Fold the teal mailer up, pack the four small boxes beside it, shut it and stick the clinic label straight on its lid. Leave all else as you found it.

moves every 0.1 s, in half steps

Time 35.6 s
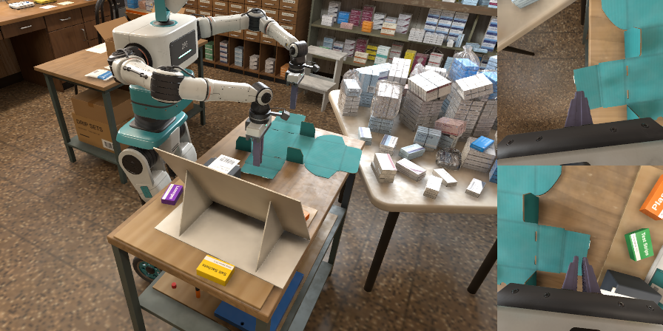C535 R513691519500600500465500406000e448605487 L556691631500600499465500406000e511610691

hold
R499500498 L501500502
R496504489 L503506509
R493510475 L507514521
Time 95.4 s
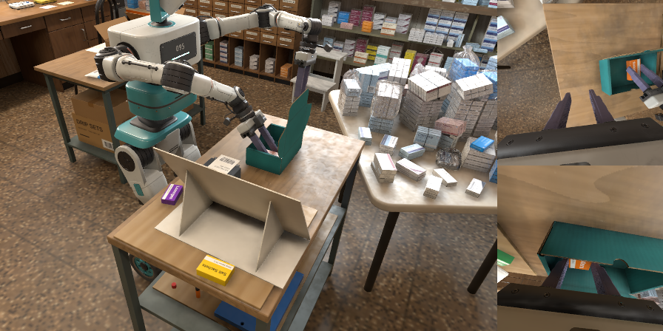C535 R530698538557577471544500590054e452608506 L557663605490598481455479413045e522605680

hold
hold
R499502498500500500508
hold
hold
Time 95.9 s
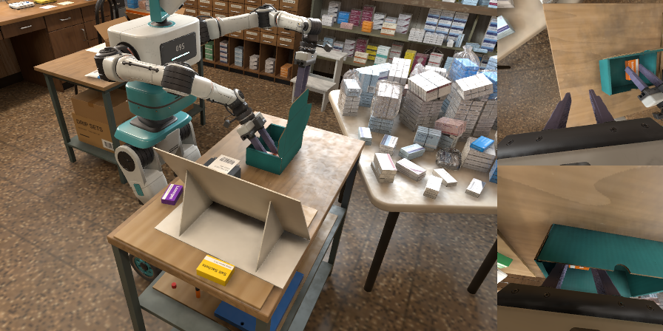C535 R530699538558577471544500590058e452609506 L557663605490598481455479413045e522605680

hold
R500496500
R501484502
R500468500e495474498
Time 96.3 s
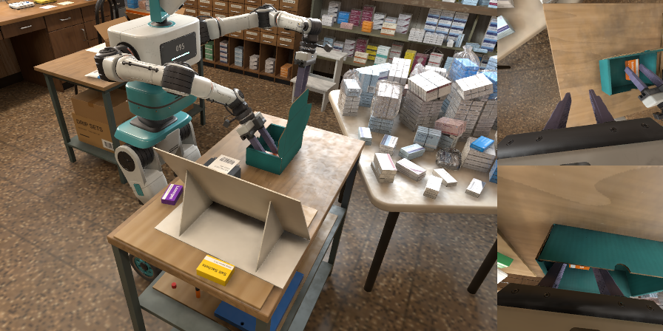C535 R530698538558577471544500590062e452608506 L557663605490598481455479413045e522605680

R500440500e490456497
R498414494500498500500e479440488
R492404471501492504500
R482412443501486508504
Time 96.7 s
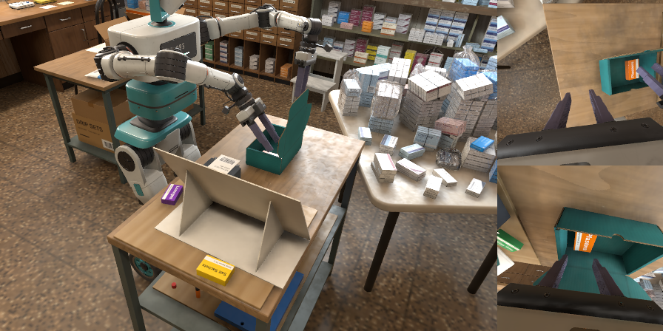C535 R528678534558578474541501591062e442593499 L557663605490598481455479413045e522605680

R472454410502478512500
R466500387501470515506e404494421
R463524377502466516500e405508430
R464526379503466514500e412516442
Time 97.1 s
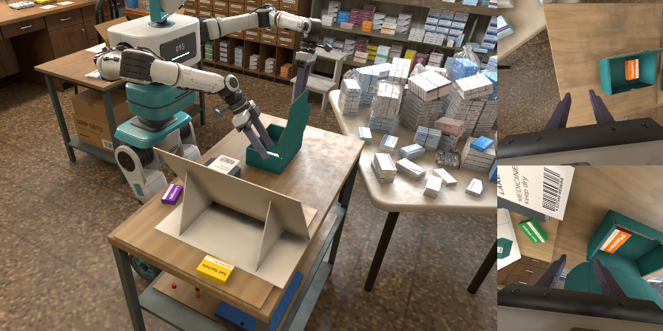C535 R522677513554583486522502598068e426593486 L557663605490598481455479413045e522605680

R462526380502466512500
R462526382502464512500
R466526393501468510500
R472522410501472508500
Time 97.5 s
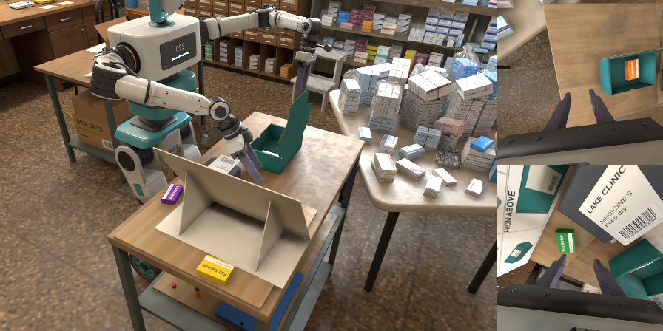C535 R514683487548588501497500600068e410601477 L557663605490598481455479413045e522605680

R480514437500480506500
R487508462499488504500
R494504483
hold
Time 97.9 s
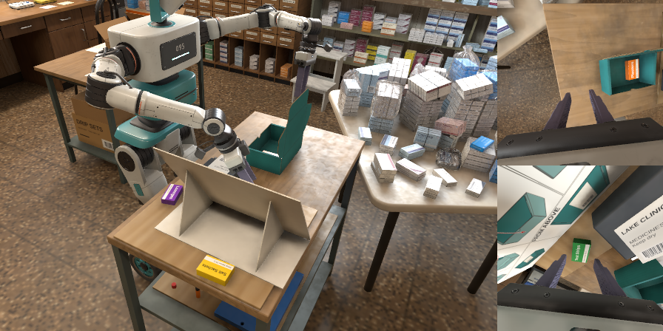C535 R510685478545589506487500599068e408605476 L557663605490598481455479413045e522605680

hold
hold
R505512502500498500497
R510526503500498500496
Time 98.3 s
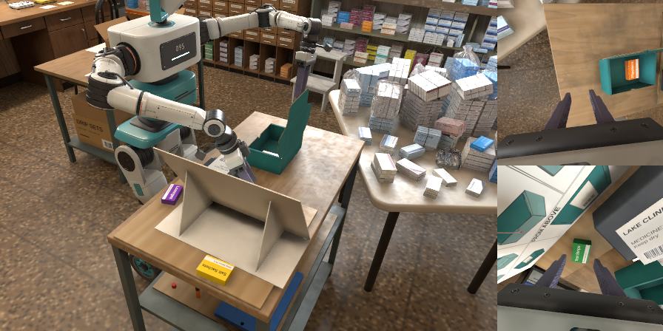C535 R511687478545589506486500599068e408605476 L557663605490598481455479413045e522605680

R516544503
R522554503500500500497
R518548502
R511532502
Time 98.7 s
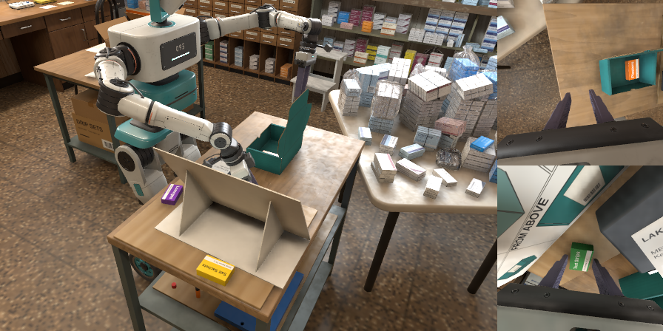C535 R515697478545589507486499599061e414611477 L557663605490598481455479413045e522605680

R504514501
hold
R500500500
R500500500499500498497
hold
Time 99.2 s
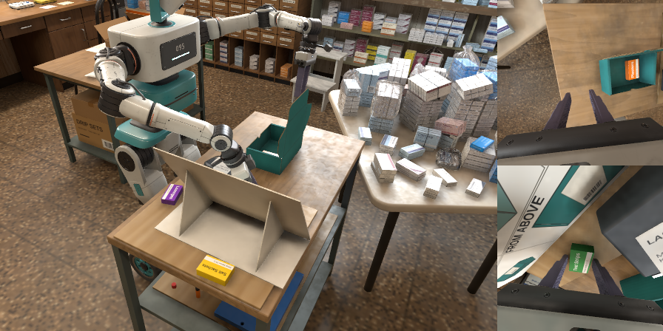C535 R515698478545589506486500599061e414612477 L557663605490598481455479413045e522605680

hold
R500500500500500500497
hold
R500500500500500500497
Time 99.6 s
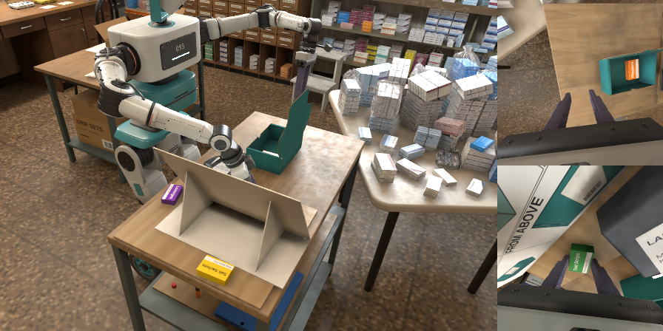C535 R515698478546589506486500599055e414612477 L557663605490598481455479413045e522605680

hold
R500500500501500502497
hold
R500500500500500500497
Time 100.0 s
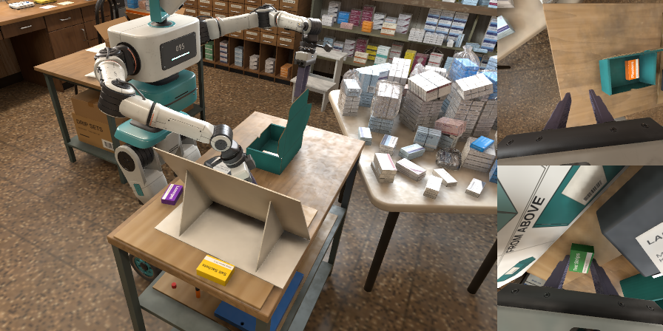C535 R515698478545589506486500599050e415612477 L557663605490598481455479413045e522605680

hold
hold
hold
hold
R500486500
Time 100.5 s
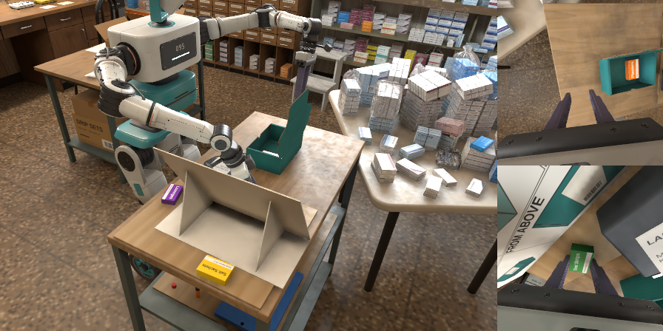C535 R515698478545589506486500599049e414612477 L557663605490598481455479413045e522605680

R500468500
R501438504e492464501
R501416515
R498412547498508501500
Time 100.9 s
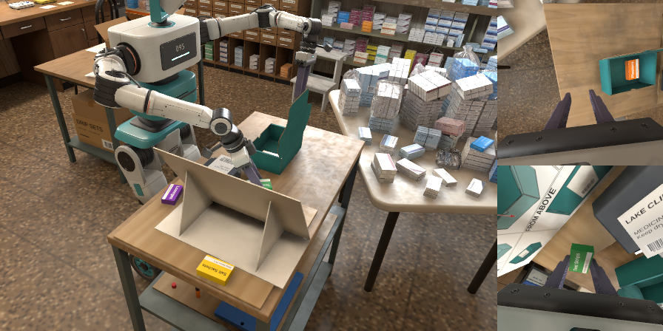C535 R515683481545589506487500599049e413605477 L557663605490598481455479413045e522605680

R496420584501516502500
R495430606501520502500
R496442614501522502500
R500452619501522502500
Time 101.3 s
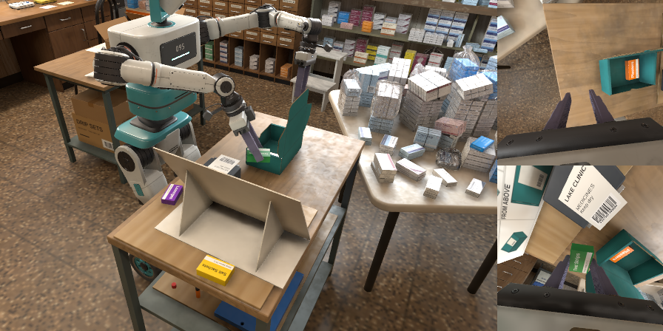C535 R514669504545589499503500600049e414591481 L557663605490598481455479413045e522605680

R505462621501524502500e554440551
R520480622501526502500e574448565
R533500622501526502500e591466576
R547524615502526499500e600488585
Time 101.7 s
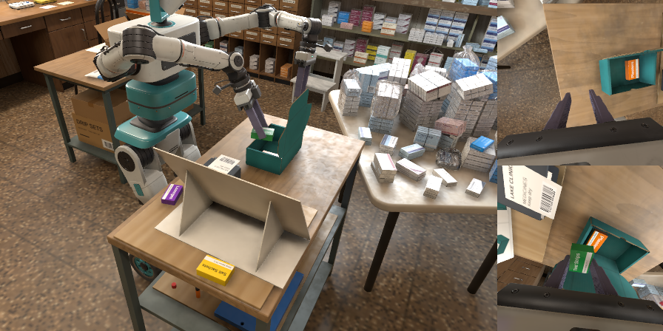C535 R521667534543590489524501597049e436580500 L557663605490598481455479413045e522605680

R559542606501526497500e601510594
R564554598501524497500e599530599
R564562592501522497500e589544600
R559570577501520497500
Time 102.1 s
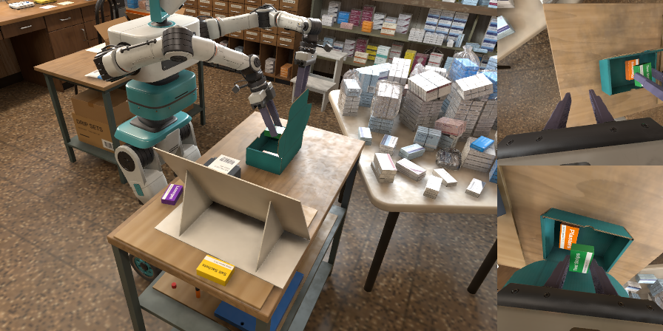C535 R535680554541589481540501591049e455589522 L557663605490598481455479413045e522605680

R547578560501516497500
R529584534
R513584512501502497500e524570515
R504566501e512556498
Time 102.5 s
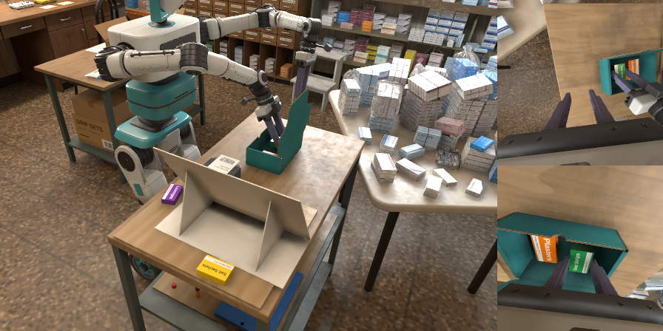C535 R539697559540589480544500590049e461603528 L557663605490598481455479413045e522605680

R499542498e505532496
R499518498
R499506498500500500500
hold
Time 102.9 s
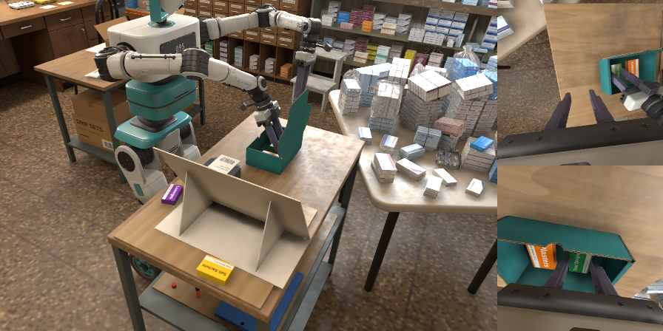C535 R539700559541589480544500590049e462605528 L557663605490598481455479413045e522605680

hold
R499502498500500500508
hold
hold
hold
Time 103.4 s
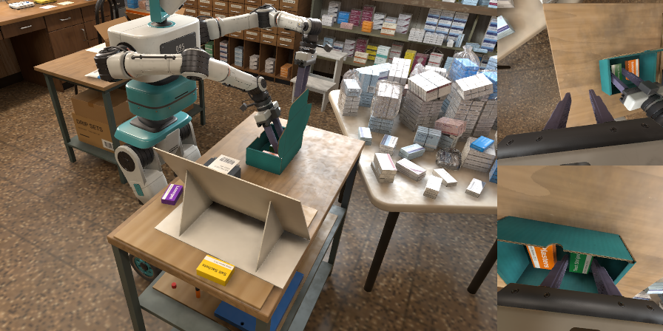C535 R539700559541589480544500590057e462605528 L557663605490598481455479413045e522605680

R502492499
R502478499
R500454500
R500426500
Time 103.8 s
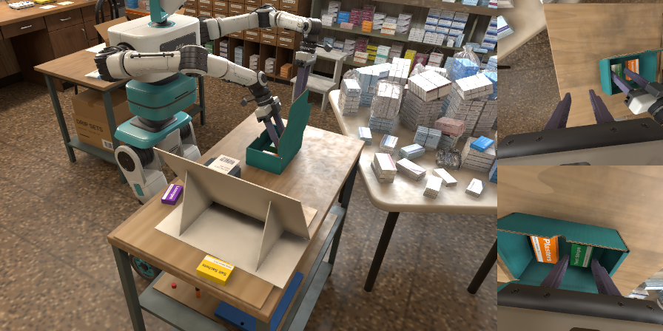C535 R539692559541589480544500590057e461602527 L557663605490598481455479413045e522605680

R495402491
R486386479
R472390457501502502503
R457404432
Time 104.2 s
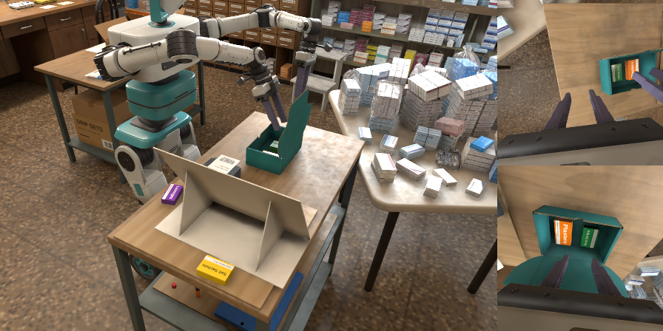C535 R534669552541589480545500589057e454588520 L557663605490598481455479413045e522605680

R448420414501502502505
R443428406501502502500e425454427
R438434403501502504500e418460431
R438434403501504504500
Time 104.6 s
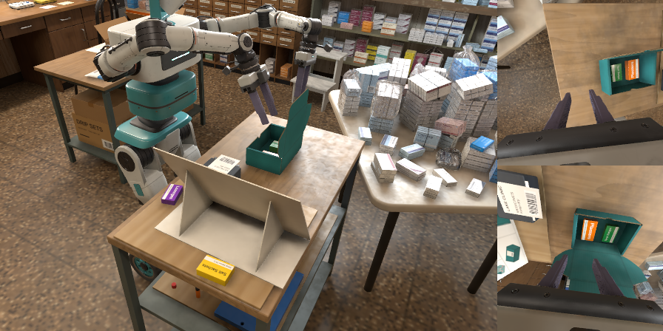C535 R520651529540590480546499589062e433577500 L557663605490598481455479413045e522605680

R440434402499504504505
R439434401
R439436401501502502500
R439434401501504502500
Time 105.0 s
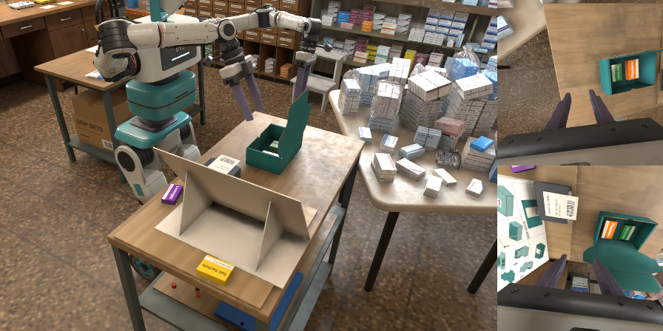C535 R508638510539590480547499588067e418576491 L557663605490598481455479413045e522605680

R439438401501504504504
R439446399e422504470
R435456394499504503500
R432466391499504503500
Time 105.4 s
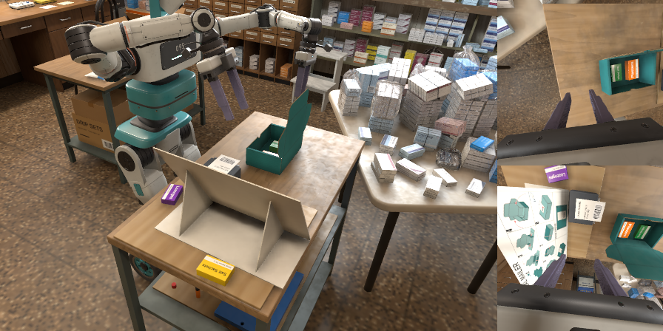C535 R494626487537591480549500587071e400577484 L557663605490598481455479413045e522605680

R433476390501504504500
R433486388
R433492388499504503500e442528487
R430494387499504503500e451524492
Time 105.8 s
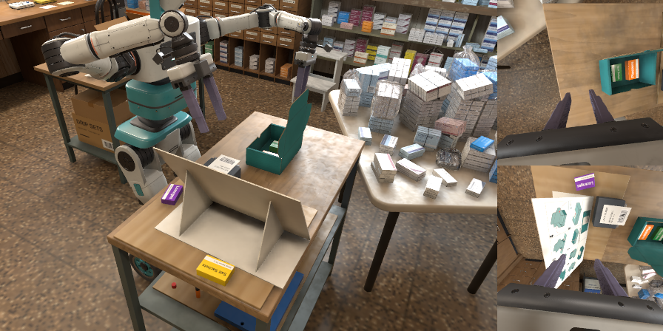C535 R479623463535592480551499586071e385584479 L557663605490598481455479413045e522605680

R431494389e459524493
R431496389501504502500e468522494
R430496387
R431496389499504503500
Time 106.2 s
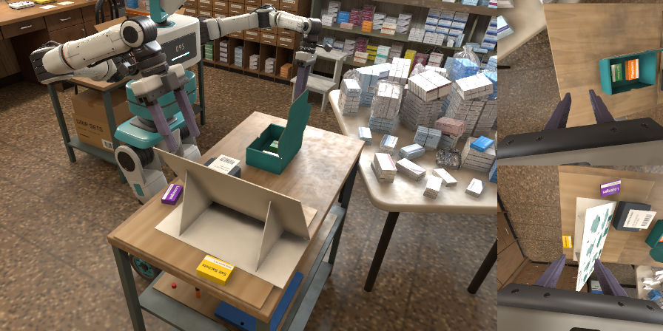C535 R463622438534592480553499585071e377590478 L557663605490598481455479413045e522605680

R443506399
R464524417499502503500
R484536444
R503534473
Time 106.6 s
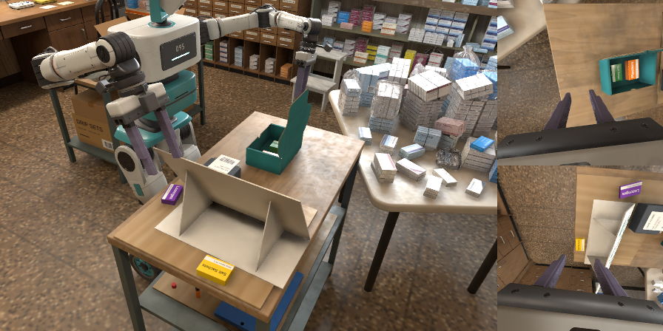C535 R456629422532593480554499584071e378593477 L557663605490598481455479413045e522605680

R507524491
hold
hold
hold
hold
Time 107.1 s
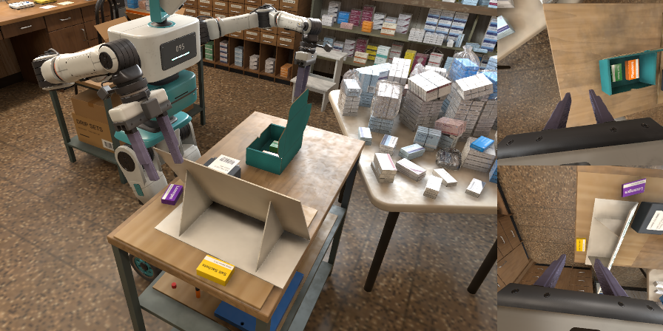C535 R457630422532593480554500584071e378593476 L557663605490598481455479413045e522605680

R507508491
R514520480499498498500
R527538463497496492500
R541554447495496491500
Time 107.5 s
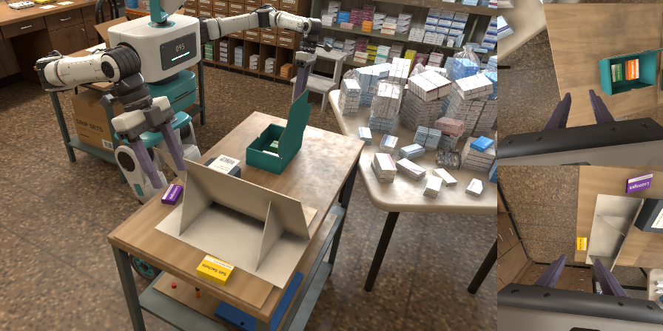C535 R460634417534592479553499585071e381595476 L557663605490598481455479413045e522605680

R550570431494496489500
R557582427493494486500e553524494
R552598443490492482500
R544608469487492481500
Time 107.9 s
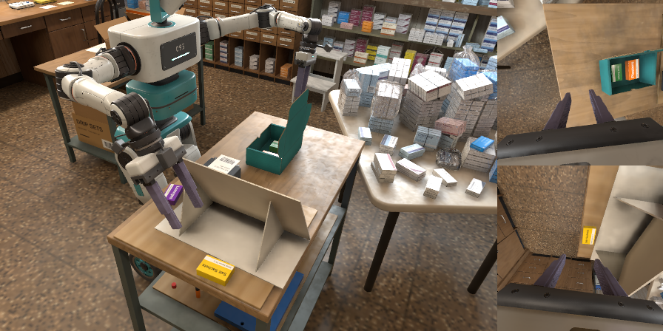C535 R472652404544587477548499588071e391601474 L557663605490598481455479413045e522605680

R530614506489492481500
R521612535489490481500
R522600537490492484500
R527584522494496489500
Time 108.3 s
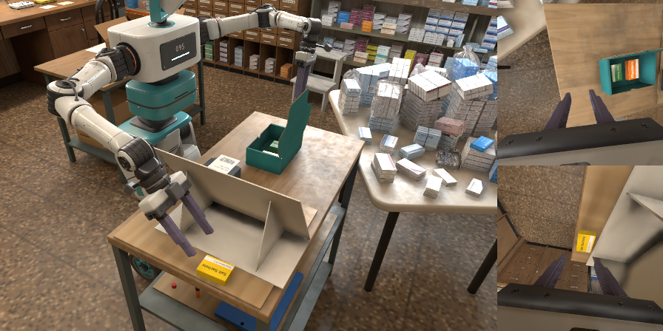C535 R477676408556578473543500590071e382611473 L557663605490598481455479413045e522605680

R527558505498498494500
R520532497
R509512497
R502504499
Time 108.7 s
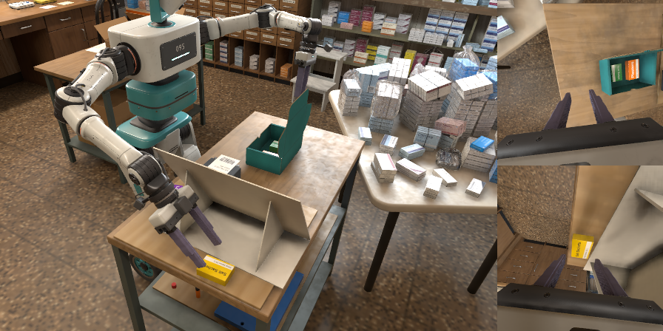C535 R482685408558577473542500591071e386615473 L557663605490598481455479413045e522605680

hold
hold
R506510498
R511524494500500500497
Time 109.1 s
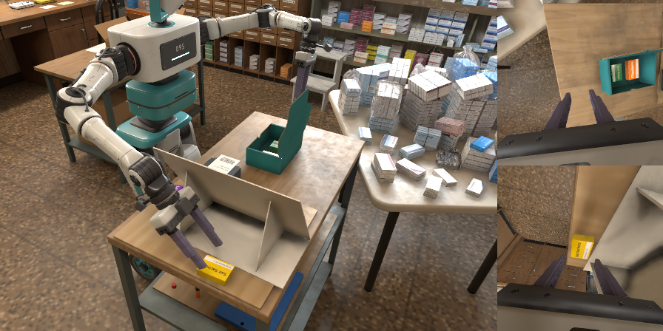C535 R483688407558577473542500591071e388616472 L557663605490598481455479413045e522605680

R518542491
R524550489499502498500
R520544491
R513530493
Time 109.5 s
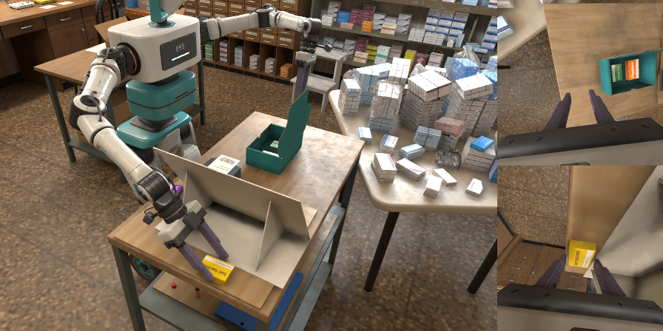C535 R487696406558576473543500590068e394621473 L557663605490598481455479413045e522605680

R505514496500500500497
R502504499
hold
R500498500500500500497
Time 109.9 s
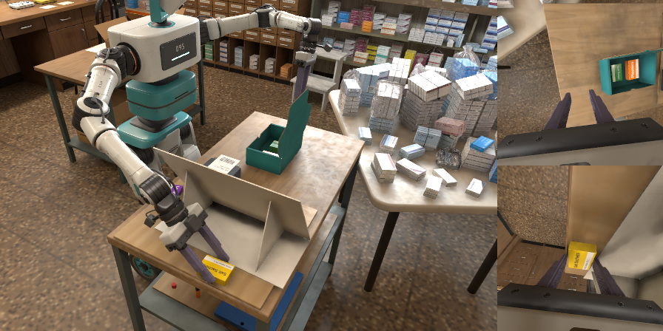C535 R487697405558577473542500591062e396622473 L557663605490598481455479413045e522605680

hold
R500500500500500500497
R500500500
R500500500500500500497
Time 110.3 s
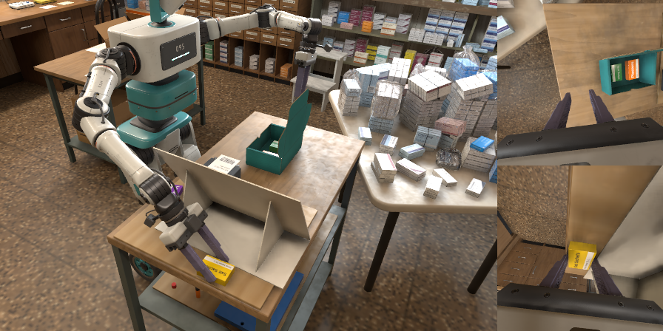C535 R487697405558577473542500591056e396622473 L557663605490598481455479413045e522605680

hold
R500500500500500500497
hold
hold
R500500500500500500497
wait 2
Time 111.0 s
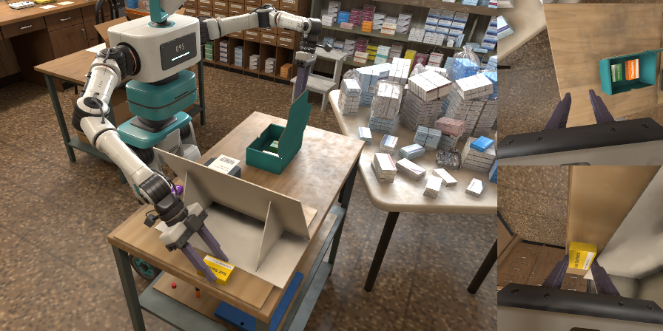C535 R487697405558577473542500591053e396622473 L557663605490598481455479413045e522605680

R496486501
R492470501
R485444499501502502500
R477420500502502506500e473450497 Le500500500
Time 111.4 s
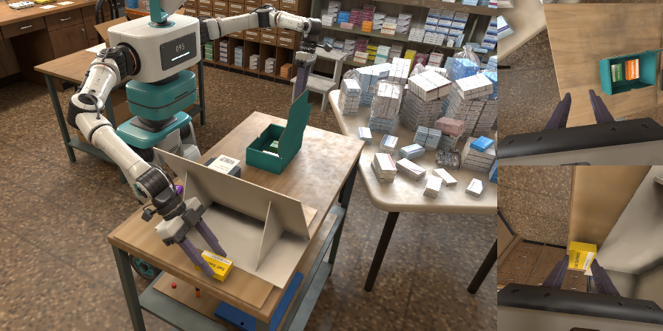C535 R485691405558577473543500590053e393618473 L557663605490598481455479413045e522605680

R463400496507502513500
R451388492510502518500
R449384493512504521500
R451382500510504522500
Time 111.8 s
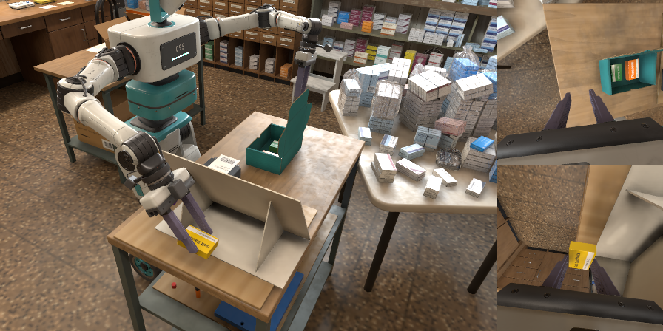C535 R476667404548585476545499589053e390607473 L557663605490598481455479413045e522605680

R457382517509504520500
R465382532509504518500
R474384547508504516500
R482388562507504514500e502440518
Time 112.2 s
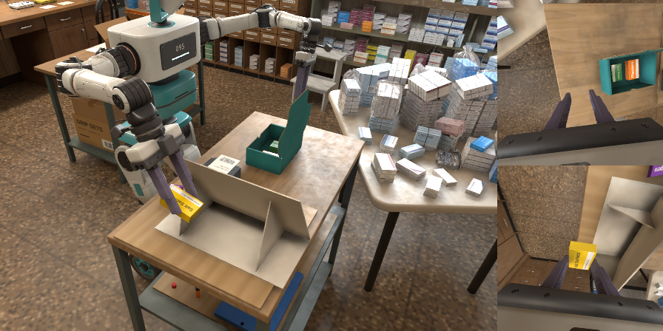C535 R468641410536591480548500588053e391595475 L557663605490598481455479413045e522605680

R493396577507502513500
R502406590508502510500
R515424603
R527444613500498500500
